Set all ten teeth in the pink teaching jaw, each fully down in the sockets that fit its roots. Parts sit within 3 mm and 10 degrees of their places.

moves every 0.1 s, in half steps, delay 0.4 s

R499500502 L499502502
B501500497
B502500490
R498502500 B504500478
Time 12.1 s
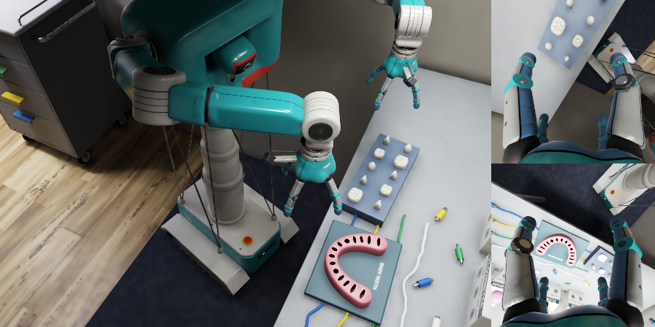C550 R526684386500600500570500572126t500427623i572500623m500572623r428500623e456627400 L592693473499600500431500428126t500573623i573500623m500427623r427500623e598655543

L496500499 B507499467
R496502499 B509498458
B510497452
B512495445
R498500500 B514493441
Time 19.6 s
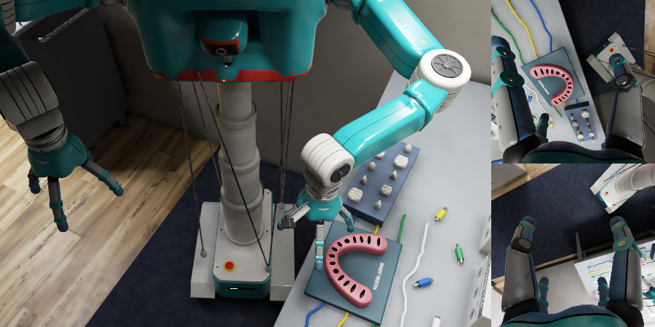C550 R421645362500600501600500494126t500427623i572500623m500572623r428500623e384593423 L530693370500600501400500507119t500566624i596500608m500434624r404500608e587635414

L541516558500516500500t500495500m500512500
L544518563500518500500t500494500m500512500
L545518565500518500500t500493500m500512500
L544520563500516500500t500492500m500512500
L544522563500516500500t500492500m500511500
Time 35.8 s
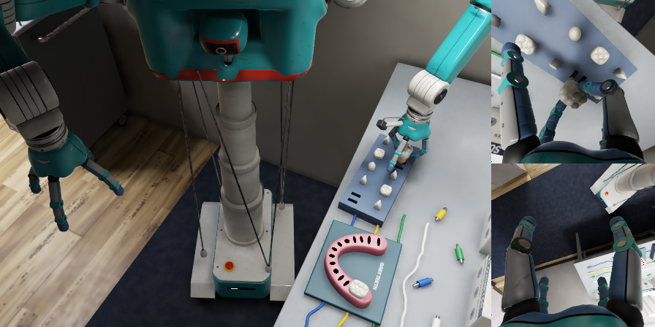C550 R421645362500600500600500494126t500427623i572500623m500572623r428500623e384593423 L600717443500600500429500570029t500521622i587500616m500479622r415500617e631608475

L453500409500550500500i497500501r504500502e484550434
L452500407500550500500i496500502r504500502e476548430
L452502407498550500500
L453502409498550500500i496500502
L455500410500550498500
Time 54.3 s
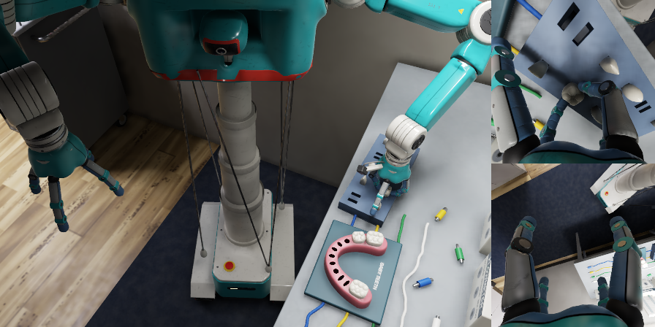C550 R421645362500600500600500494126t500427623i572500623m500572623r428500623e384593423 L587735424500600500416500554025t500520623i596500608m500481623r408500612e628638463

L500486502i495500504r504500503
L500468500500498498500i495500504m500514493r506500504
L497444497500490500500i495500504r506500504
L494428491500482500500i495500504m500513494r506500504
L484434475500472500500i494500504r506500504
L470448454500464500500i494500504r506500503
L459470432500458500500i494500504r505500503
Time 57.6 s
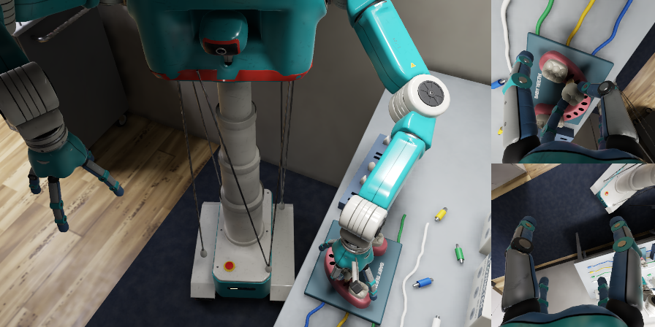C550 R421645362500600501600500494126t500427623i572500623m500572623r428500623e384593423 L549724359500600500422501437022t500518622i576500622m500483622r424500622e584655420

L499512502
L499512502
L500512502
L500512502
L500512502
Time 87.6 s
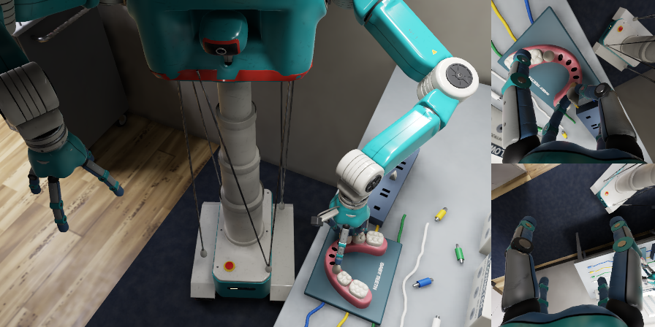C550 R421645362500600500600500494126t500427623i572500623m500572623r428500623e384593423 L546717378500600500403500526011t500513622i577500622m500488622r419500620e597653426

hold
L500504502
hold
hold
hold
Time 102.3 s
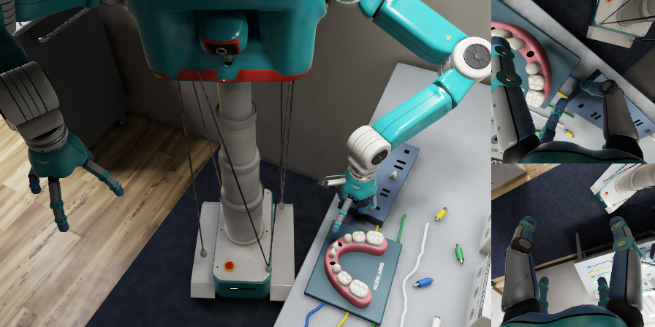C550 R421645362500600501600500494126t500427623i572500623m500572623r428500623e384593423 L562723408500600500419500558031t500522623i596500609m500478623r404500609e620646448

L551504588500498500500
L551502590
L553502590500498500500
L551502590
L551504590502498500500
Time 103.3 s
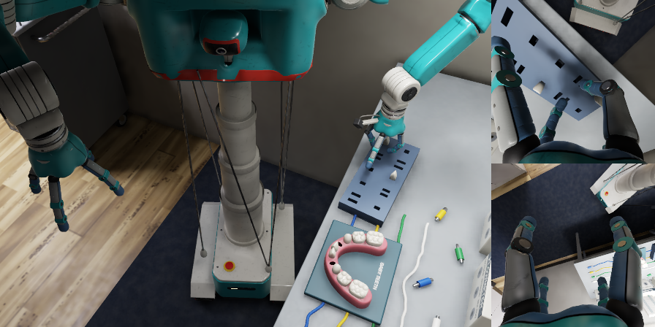C550 R421645362500600501600500494126t500427623i572500623m500572623r428500623e384593423 L590723457500600500417500555031t500522623i596500609m500478623r404500609e633615479

L507518511
L501514504
hold
L500504500
hold
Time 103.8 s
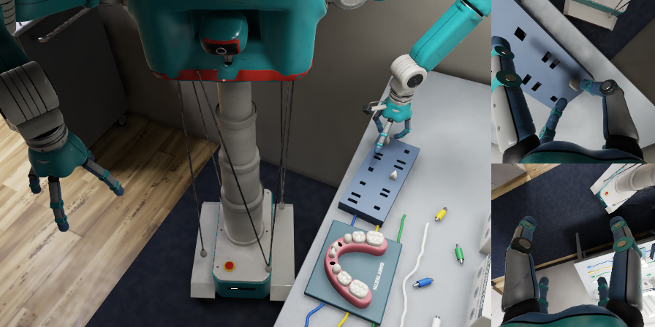C550 R421645362500600500600500494126t500427623i572500623m500572623r428500623e384593423 L597726469500600500416500554031t500522623i596500609m500478623r404500609e633613482

hold
hold
L500510500t500499500m500501500
L500520500498500500500t500495498i499500501m500506498r501500501
L500526500t500496500i501500500m500503500r499500500
L500528502t500498499i500500501m500503499
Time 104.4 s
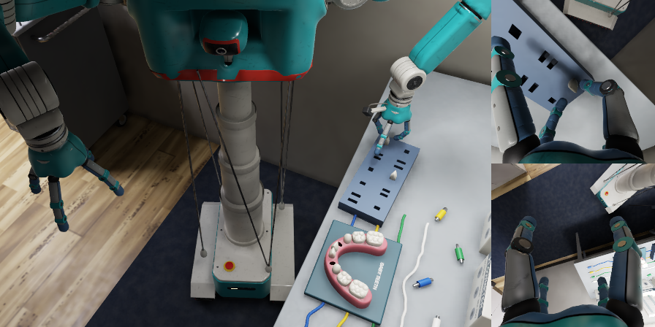C550 R421645362500600500600500494126t500427623i572500623m500572623r428500623e384593423 L597728469500600500416500555031t500522623i596500609m500478623r404500609e633614482

L499524502t500495498i497500502m500507497r503500502
L499518502t500496500i499500500m500504500r501500500
Lt500495501i501500499m500508501
Lt500501501m500499501
L500502500t500495498i499500501m500508497r498500498
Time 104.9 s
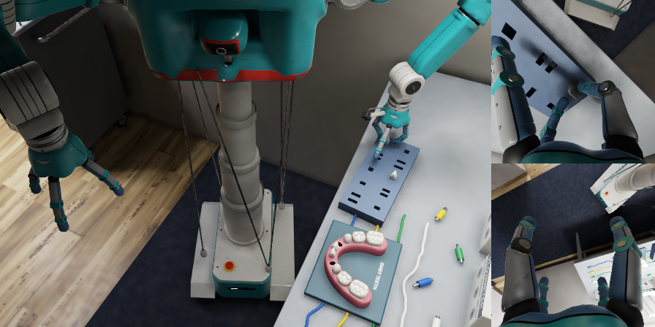C550 R421645362500600500600500494126t500427623i572500623m500572623r428500623e384593423 L597733469500600500416500555024t500519622i596500609m500481622r404500609e633620483

Lt500490495i495500504m500514492r501500501
L500500500t500488495m500515492r503500503
L500486502i495500504r504500503
L500468502t500491495i495500504r504500503
L500446498500502500500i495500504r504500503
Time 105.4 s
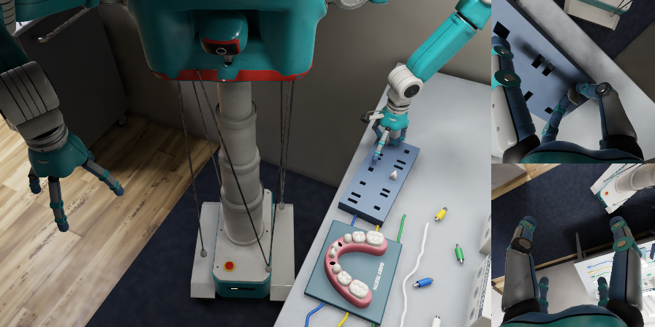C550 R421645362500600500600500494126t500427623i572500623m500572623r428500623e384593423 L597735469500600500416500555013t500514622i595500609m500487622r408500612e633621483

L493432489500506500500i494500504
L483436473500508500500i494500504
L474450453500508500500i494500503
L462470431500510500500i494500503
L453488417500512500500i494500503
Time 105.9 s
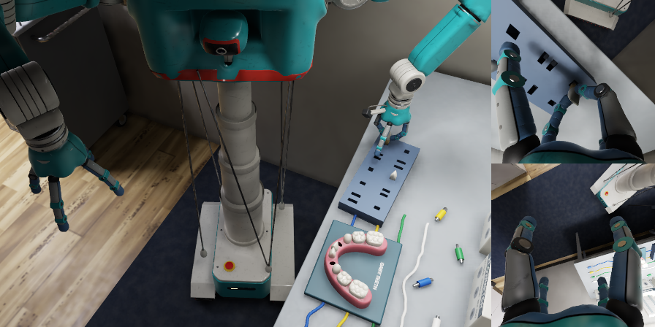C550 R421645362500600500600500494126t500427623i572500623m500572623r428500623e384593423 L597725468500600500417500556011t500512622i588500615m500488621r413500616e632609481

L448498408500514500500
L448502408500514500500i496500502
L446502408500514500500e493580446
L446500408500512500500e482576434
L448500406500512498500
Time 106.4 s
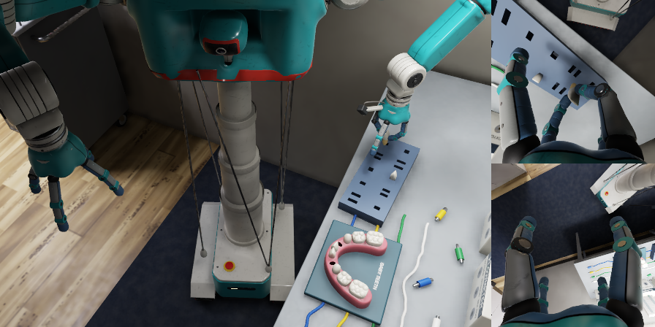C550 R421645362500600500600500494126t500427623i572500623m500572623r428500623e384593423 L587716451500600500423500563011t500512622i579500620m500488621r415500618e632615476

L448502406500512500500
L446502408500514500500
L446502408498514500500
L446500408498512500500
L449500410500512498500
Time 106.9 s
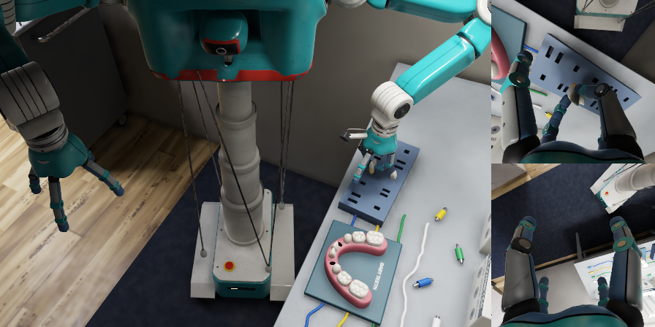C550 R421645362500600500600500494126t500427623i572500623m500572623r428500623e384593423 L573716425500600500431500572011t500512622i576500621m500488621r415500618e627636459

L449500410500512498500
L449502412498512500500
L457512426498510500500
L468524446500508500500
L482530467
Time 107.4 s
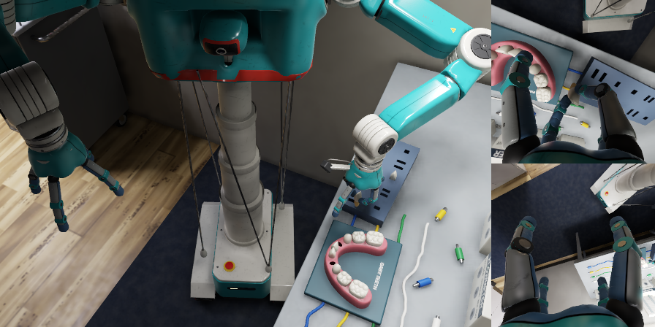C550 R421645362500600500600500494126t500427623i572500623m500572623r428500623e384593423 L559716400501600500440500580011t500512622i576500621m500488621r415500618e613647439

L493532487498502500500
L498526499
L500518502
L500508502
hold
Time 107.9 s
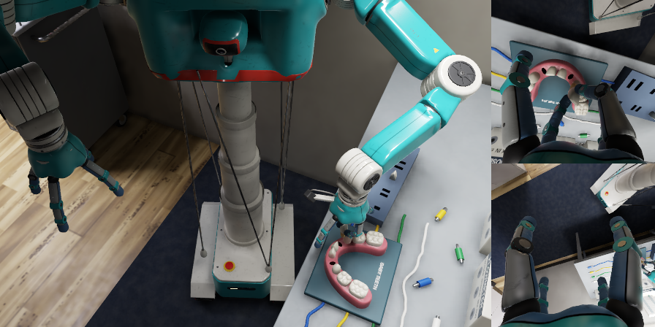C550 R421645362500600500600500494126t500427623i572500623m500572623r428500623e384593423 L550721384500600500446500584011t500512622i576500621m500488621r415500618e602652430

hold
hold
hold
L499502502
L496506501500498500500
L496508501
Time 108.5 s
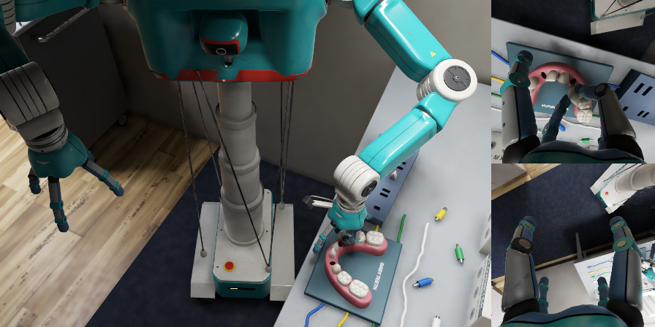C550 R421645362500600501600500494126t500427623i572500623m500572623r428500623e384593423 L550724383500600500446500584011t500512622i576500621m500488621r415500618e602653430

L498510500500498500500
L499512502
L499514502
L500512502
L500512502
L500512502
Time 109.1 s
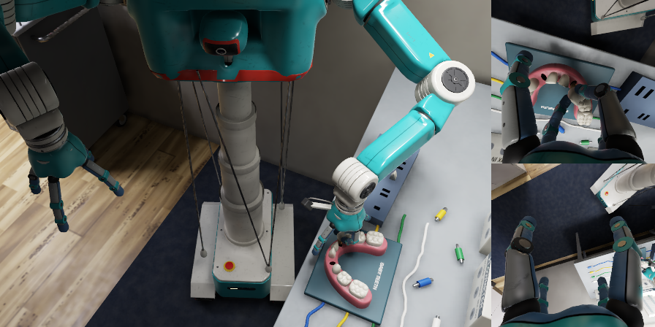C550 R421645362500600501600500494126t500427623i572500623m500572623r428500623e384593423 L549726383500600500445500584011t500512622i576500621m500488621r415500618e601654430

L500512502
L500512502
L500512502
L499512502
L499512502
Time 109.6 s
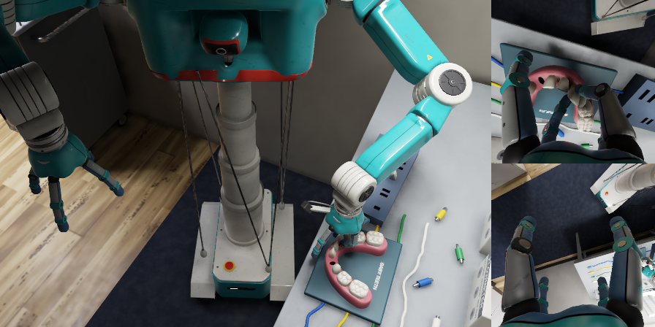C550 R421645362500600501600500494126t500427623i572500623m500572623r428500623e384593423 L549729383500600500445500584011t500512622i576500621m500488621r415500618e600656430

L500512502
L499512502
L499510502
hold
hold
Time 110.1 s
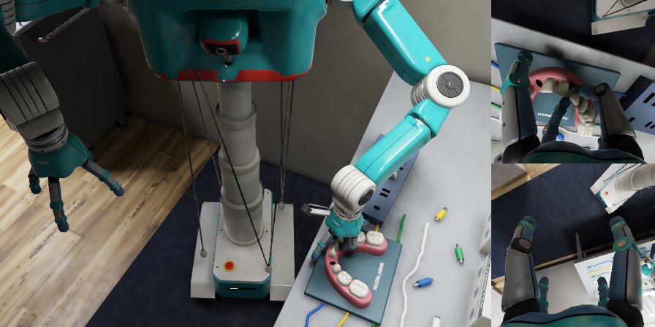C550 R421645362500600501600500494126t500427623i572500623m500572623r428500623e384593423 L549732383500600500445500584011t500512622i576500621m500488621r415500618e599657430

L500502502
hold
hold
hold
hold
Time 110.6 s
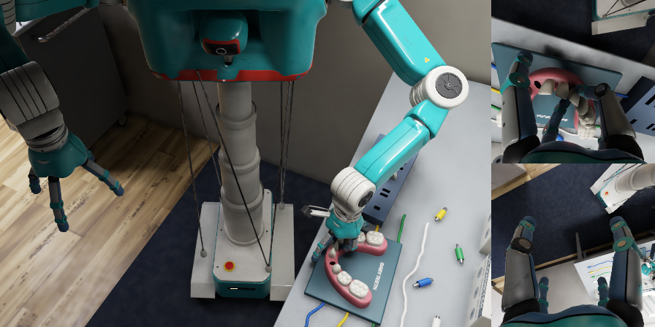C550 R421645362500600500600500494126t500427623i572500623m500572623r428500623e384593423 L550732383500600500445500584010t500512622i576500621m500488621r415500618e599657430

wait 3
Li499500501m500513494
Lt500496498i499500500m500506497
Lt500501500i500500499m500501500
Lt500502500i501500500m500499500
Lt500502500i501500500m500499500
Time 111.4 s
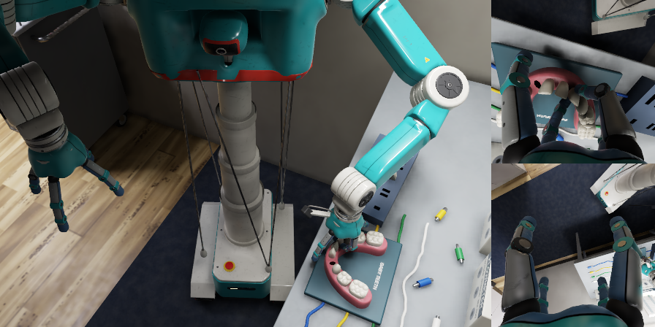C550 R421645362500600501600500494126t500427623i572500623m500572623r428500623e384593423 L550732383500600500445500584011t500512622i576500621m500488622r415500618e599657430

hold
L500500502m500500499
L500492502t500506501i506500497m500493500r496500497
L499480502t500507501i512500493m500491500r493500494
L504468509500498500500t500507501m500492501
L515458521500494500500i511500493
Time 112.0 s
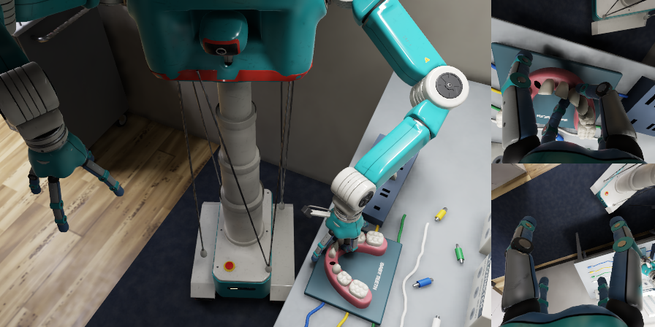C550 R421645362500600501600500494126t500427623i572500623m500572623r428500623e384593423 L549732383500600500445500584015t500514622i577500621m500486622r415500618e599657430

L532464539500490500500i509500493r495500496
L552480559502486500500i508500494
L563492571500484500500r491500492
L566498576500482500500r492500493
L567502580500482502500i501500499
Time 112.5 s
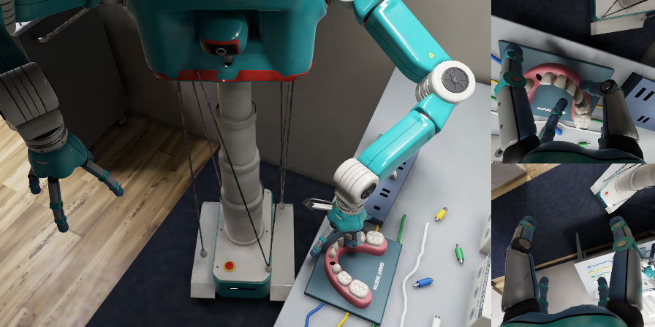C550 R421645362500600501600500494126t500427623i572500623m500572623r428500623e384593423 L551725386500600500443500582031t500522623i590500614m500478623r412500615e605652433

L567504580500482502500r494500495
L567504580500482500500r497500497
L567502580502482500500r497500497
L567502578502482500500i502500498
L566504576500482500500r497500497
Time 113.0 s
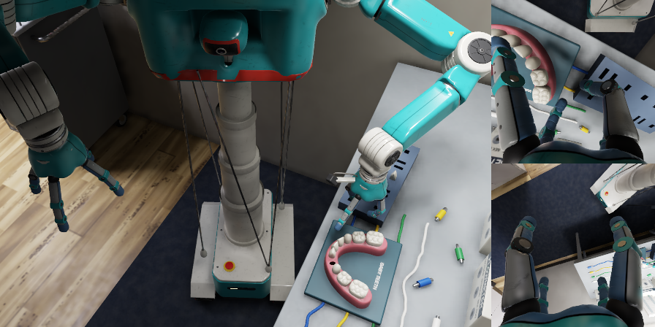C550 R421645362500600501600500494126t500427623i572500623m500572623r428500623e384593423 L569723406500600500431500572031t500522623i596500609m500477623r407500611e622644451

L561506572500484500500
L550510562500486500500
L538514544500490500500
L523518527
L512518516
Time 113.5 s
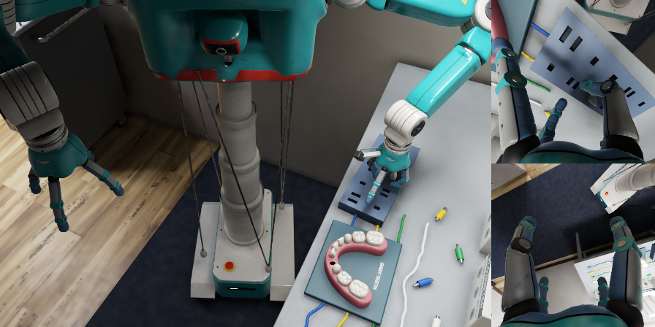C550 R421645362500600501600500494126t500427623i572500623m500572623r428500623e384593423 L587723427500600500419500559031t500522623i595500610m500477623r406500611e631628469

L504518507
L500512502
hold
hold
hold
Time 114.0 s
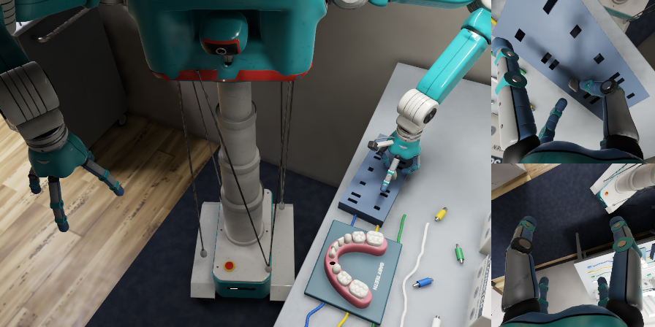C550 R421645362500600501600500494126t500427623i572500623m500572623r428500623e384593423 L594726436500600500416500555031t500522623i595500610m500477623r406500610e632625473

hold
L502512501t500497500i501500499m500503500r498500498
L504522501t500497499m500504499
L504528501t500498500m500502500
L502528501t500493500i502500498m500507500
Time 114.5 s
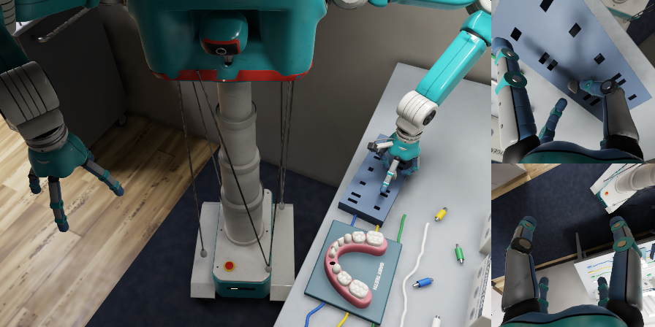C550 R421645362500600500600500494126t500427623i572500623m500572623r428500623e384593423 L594727436500600500416500555031t500522623i595500610m500477623r406500610e632626473

L499524502t500498500m500501500
L499520502t500496498i501500499m500507497r499500499
Lt500496500i502500498m500504500r497500497
Lt500497501m500503501
hold
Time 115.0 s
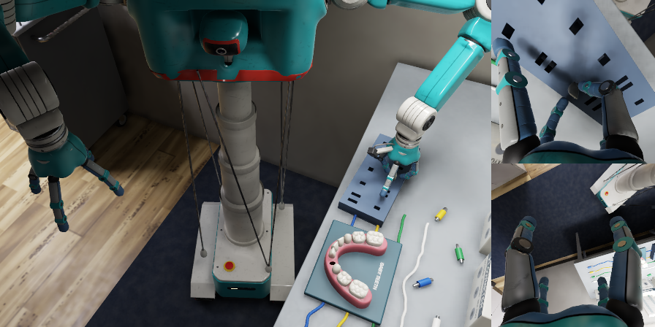C550 R421645362500600500600500494126t500427623i572500623m500572623r428500623e384593423 L595733436500600500416500555022t500517623i594500610m500482623r407500611e632631473

Lt500496501m500503501
L500500502t500499499m500501499r497500497
L500486502t500495497i502500499m500508496r498500498
L500470500500498500500t500491494i499500501m500514492r501500500
L498448499500496500500t500489494i496500503m500516491r503500503
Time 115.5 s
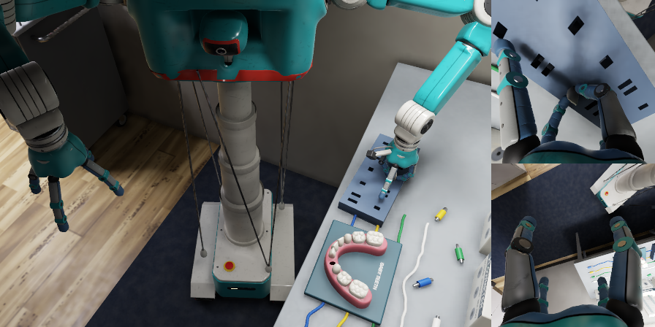C550 R421645362500600500600500494126t500427623i572500623m500572623r428500623e384593423 L595735436500600500416500555015t500514623i594500611m500485623r407500611e632632473

L494432493500492500500i495500504r504500503
L482432478500486500500i495500504m500514492r504500503
L468446463500482502500i495500504
L453468444500480502500i494500504r504500503
L443486428500478500500
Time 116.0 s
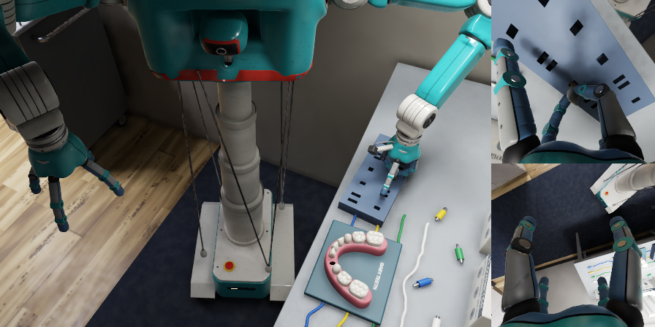C550 R421645362500600501600500494126t500427623i572500623m500572623r428500623e384593423 L594726436500600500415500553011t500512622i592500612m500487622r410500614e632623473

L437498419500478500500
L434500417500478500500i497500502r501500500
L432500418500476500500i496500502
L435500419500476498500
L435502419500476498500
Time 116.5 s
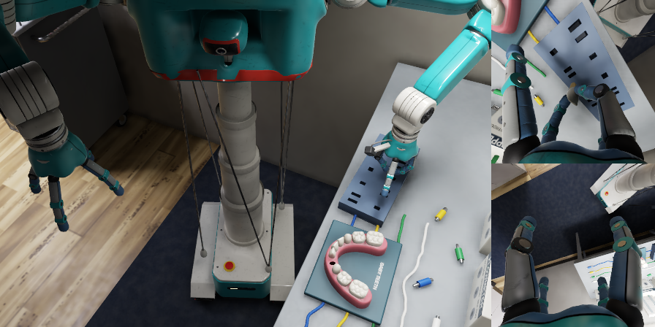C550 R421645362500600500600500494126t500427623i572500623m500572623r428500623e384593423 L583715421500600500407500536011t500512622i584500618m500487622r415500618e629632463

L435502419498476500500i498500501
L433500420498476500500i497500501
L433500420498478500500
L435500419498478500500
L440502424500478500500i498500501
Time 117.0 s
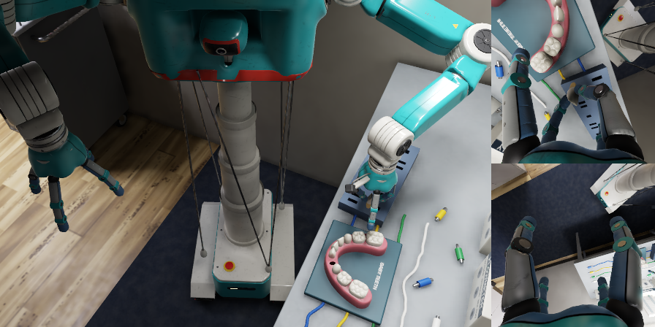C550 R421645362500600500600500494126t500427623i572500623m500572623r428500623e384593423 L565715398500600501401500515011t500512622i580500620m500487622r420500620e616648443

L449514436500482498500
L460524454498486499500
L477530475
L491530490
L498524499
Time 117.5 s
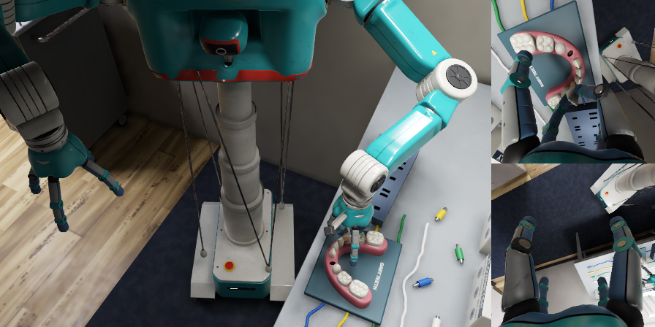C550 R421645362500600500600500494126t500427623i572500623m500572623r428500623e384593423 L548716376500600501400500493011t500512622i576500621m500487622r420500620e596654426

L498516500
hold
L500504502
hold
hold
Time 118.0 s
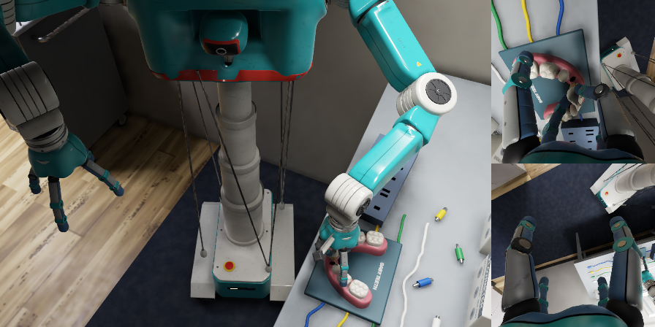C550 R421645362500600500600500494126t500427623i572500623m500572623r428500623e384593423 L544723371500600500401500489011t500512622i576500622m500487622r420500620e590657424

hold
hold
L500506502
L502510501502500501500
L502512501
L500510500
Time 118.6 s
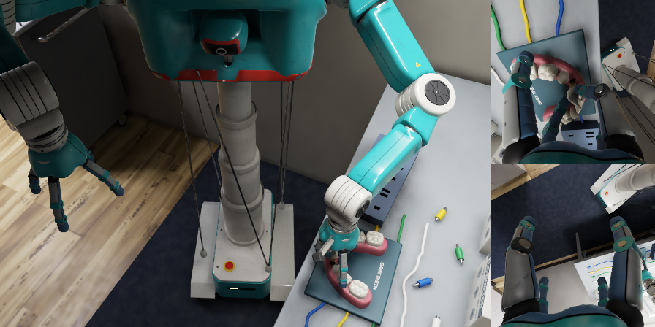C550 R421645362500600501600500494126t500427623i572500623m500572623r428500623e384593423 L544723371500600500401500489011t500512622i576500622m500487622r420500620e590657424

L499510502
L500512502
L500512502
L500512502
L500510502
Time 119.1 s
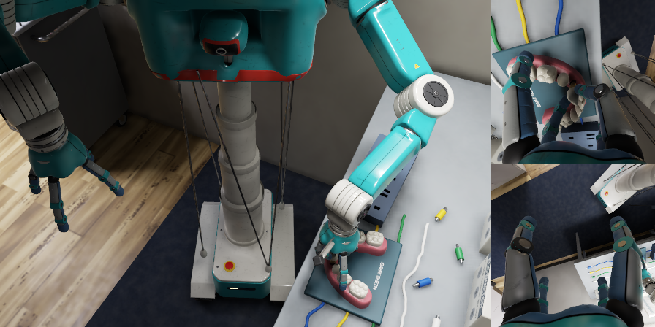C550 R421645362500600501600500494126t500427623i572500623m500572623r428500623e384593423 L544726370499600501401500489011t500512622i576500622m500487622r420500620e589658424

L500510502
L499512502
L499512502
L500510502
L500510502
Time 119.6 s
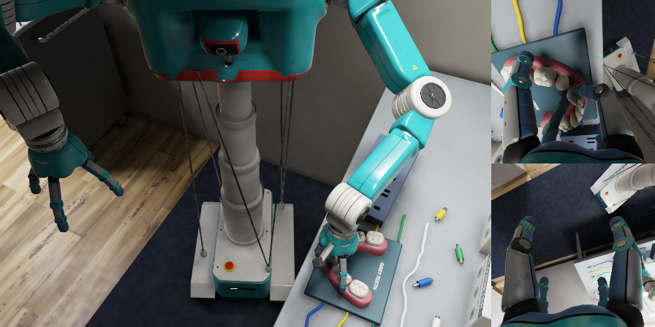C550 R421645362500600501600500494126t500427623i572500623m500572623r428500623e384593423 L544729370499600501401500489011t500512622i576500622m500487622r420500620e588659424

L500512502
L500512502
L500510502
L500508502
L500508502
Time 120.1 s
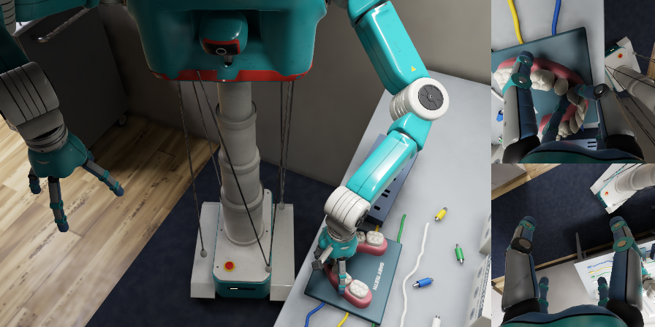C550 R421645362500600501600500494126t500427623i572500623m500572623r428500623e384593423 L544732370500600501401500489011t500512622i576500622m500487622r420500620e587660425

hold
L500502500
hold
L500502502
hold
hold
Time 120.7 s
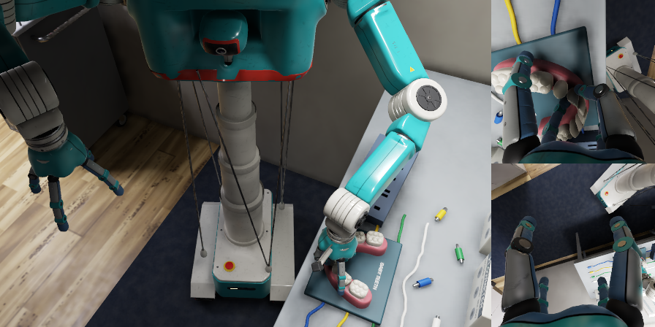C550 R421645362500600500600500494126t500427623i572500623m500572623r428500623e384593423 L544733370500600501401500489011t500512622i576500622m500488622r420500620e587661425

hold
Lt500491496m500513494
Lt500496498m500506497r498500499
Lt500501500m500499500r499500500
Lt500502500m500498500
Lt500503500m500498500
hold
Lt500502500i504500498m500499500r497500498
L500490502t500510500i510500495m500490500r493500495
L500474502t500514501i512500493m500486501r489500492
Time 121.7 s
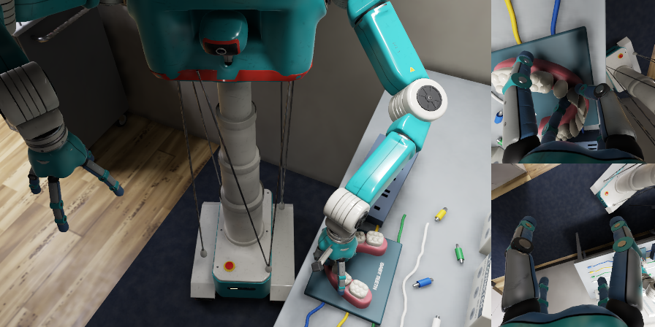C550 R421645362500600501600500494126t500427623i572500623m500572623r428500623e384593423 L544733370500600501401500489015t500514623i576500622m500486622r419500620e587661425

L501452504i511500493r489500492
L504432507t500507500i510500493r491500493
L514420521i509500493m500496500r494500495
L524416539i507500494
L531430552
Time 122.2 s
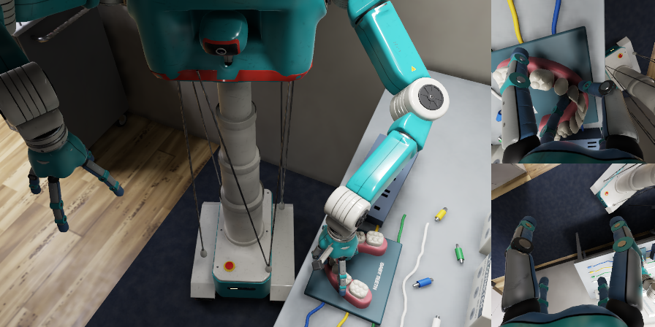C550 R421645362500600501600500494126t500427623i572500623m500572623r428500623e384593423 L544729371499600501401500489035t500525623i585500617m500476623r412500615e589658424

L534450555r499500499
L528472547
L521486534
L511494520
hold
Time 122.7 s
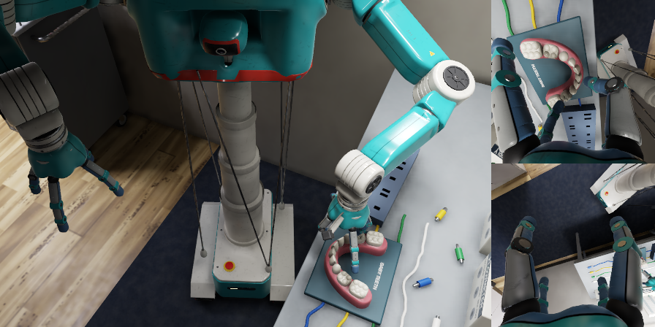C550 R421645362500600501600500494126t500427623i572500623m500572623r428500623e384593423 L549708379499600500401499489045t500529623i595500609m500471623r404500609e603649429

hold
L500502500
hold
hold
hold
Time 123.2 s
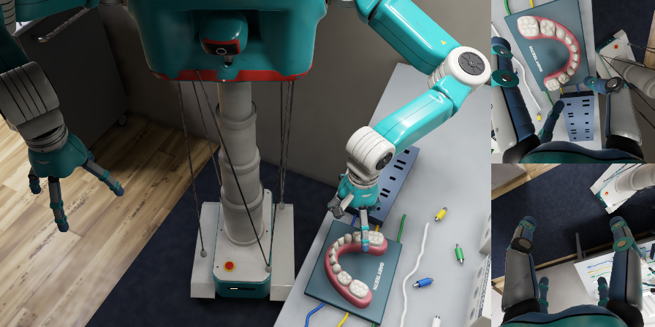C550 R421645362500600501600500494126t500427623i572500623m500572623r428500623e384593423 L553705385500600501401500489046t500529623i596500608m500470623r404500609e607648432

hold
hold
hold
hold
hold
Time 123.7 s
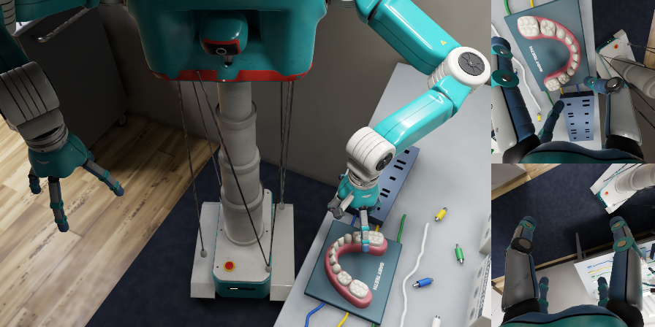C550 R421645362500600501600500494126t500427623i572500623m500572623r428500623e384593423 L553705385500600501401500489046t500529623i596500608m500470623r404500609e607648432

hold
hold
hold
hold
hold
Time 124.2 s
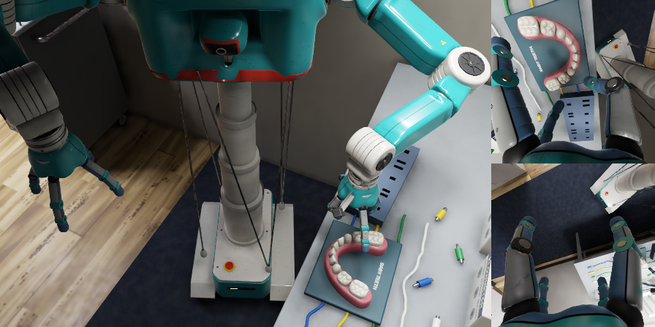C550 R421645362500600501600500494126t500427623i572500623m500572623r428500623e384593423 L553705385500600501401500489046t500529623i596500608m500470623r404500609e607648432

done
